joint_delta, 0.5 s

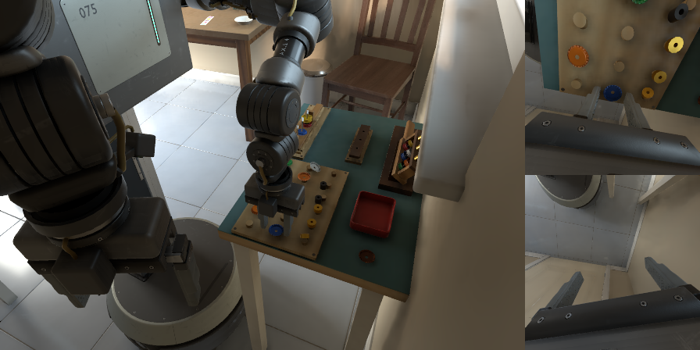R joints 132 47 -126 111 -77 24 -150, 480 -370 272, 0 0 -100, 88 47 0, 110. L joints 90 -10 -113 81 -67 4 95, 476 -48 29, 0 0 -100, 100 7 0, 43. Torso joints 691. Camera 696 -455 588, -39 64 -66, 88 48 -5

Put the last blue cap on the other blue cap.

L492499495494504496496460
